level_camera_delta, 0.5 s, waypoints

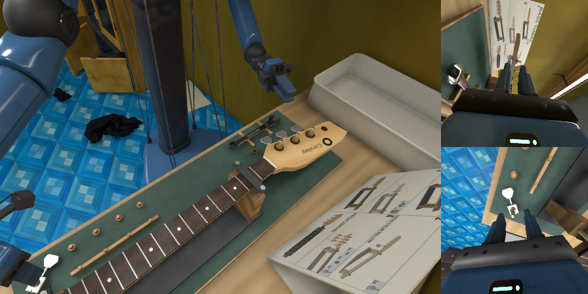R -328 507 103, 1 100 1, 96 0 -27, 40. L 230 470 581, 37 0 -93, 0 -100 0, 20. Base. Camera 605, 4 78 62, 100 -6 0

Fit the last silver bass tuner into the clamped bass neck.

R492501494500498501500 L500500501 B500500500
